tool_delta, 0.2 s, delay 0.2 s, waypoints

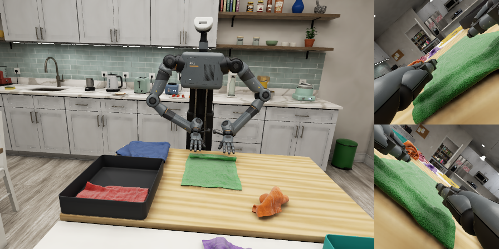R 85 591 1386, -3 94 -35, -6 -35 -93, 28, tips 59 103 74, 33 142 97, 6 152 102, -22 144 97. L 262 591 1360, -2 93 -37, 8 37 93, 28, tips 58 -103 74, 33 -143 96, 6 -153 101, -22 -144 97. Base. Camera 1388, 1 28 96, 100 -3 0

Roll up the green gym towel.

R498527469506500500501t500500500i500500500m500501499r500499500 L498473469494500500501i500500500m500500500r500501500 B500500501
